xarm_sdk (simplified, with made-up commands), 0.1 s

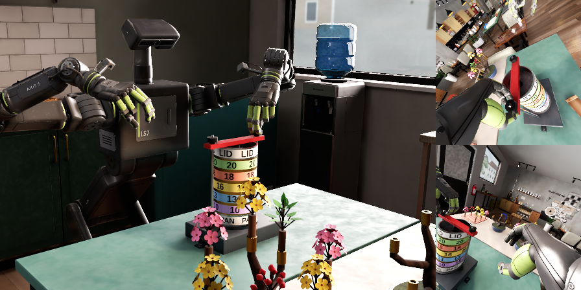R 409 -250 359, 34 41 -85, 89 15 43, 46, tips 15 16 124, 24 77 125, 6 77 125, -10 40 66, -22 39 60. L 490 91 306, 0 0 -100, -43 90 0, 21, tips 20 -31 124, 24 -68 125, 5 -65 124, -11 -43 56, -22 -41 51. Base. Camera 1531 -946 587, -74 63 -22, 65 76 1
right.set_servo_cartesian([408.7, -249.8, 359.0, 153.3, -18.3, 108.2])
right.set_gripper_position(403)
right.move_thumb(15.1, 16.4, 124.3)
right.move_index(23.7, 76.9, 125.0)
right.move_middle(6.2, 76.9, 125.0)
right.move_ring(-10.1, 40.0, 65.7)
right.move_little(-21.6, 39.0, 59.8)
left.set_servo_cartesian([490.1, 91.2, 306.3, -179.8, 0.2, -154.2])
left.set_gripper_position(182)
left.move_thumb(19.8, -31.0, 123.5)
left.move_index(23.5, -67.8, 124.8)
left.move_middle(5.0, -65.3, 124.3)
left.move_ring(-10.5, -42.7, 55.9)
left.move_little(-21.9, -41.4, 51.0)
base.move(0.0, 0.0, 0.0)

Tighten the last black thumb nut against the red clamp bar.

right.set_servo_cartesian([408.8, -250.1, 359.0, 153.3, -18.3, 108.2])
right.set_gripper_position(406)
right.move_thumb(15.3, 16.6, 124.3)
right.move_index(23.6, 77.1, 125.0)
right.move_ring(-10.2, 40.6, 65.1)
right.move_little(-21.5, 39.5, 59.3)
left.set_servo_cartesian([489.0, 88.8, 303.4, -179.8, 0.1, -155.2])
left.set_gripper_position(46)
left.move_thumb(8.3, -52.9, 114.6)
left.move_index(22.2, -57.1, 122.0)
left.move_middle(6.1, -58.9, 122.0)
left.move_ring(-10.8, -43.0, 55.5)
left.move_little(-21.3, -41.0, 51.4)
base.move(0.1, 0.1, 0.0)
